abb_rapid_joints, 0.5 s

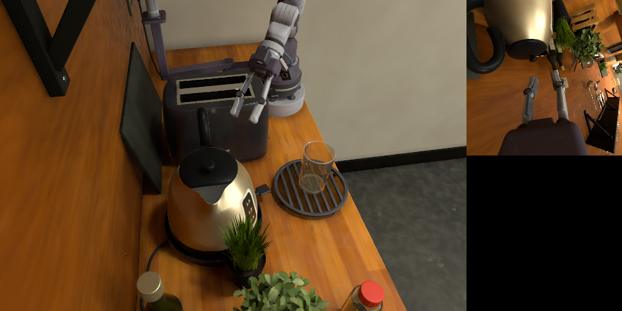R joints 6 22 -11 84 16 23 10, 388 -171 283, 64 -49 -59, 61 80 0, 26. Camera 859 -257 662, -69 9 -72, 14 99 -2
MoveAbsJ [5.6,21.7,-11.2,83.7,15.7,23.4,10.1], vmax, fine, tool0;
g_MoveTo 25.7;

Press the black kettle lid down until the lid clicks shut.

MoveAbsJ [2.4,15.4,-11.2,88.8,19.4,23.5,8.9], vmax, fine, tool0;
g_MoveTo 92.0;
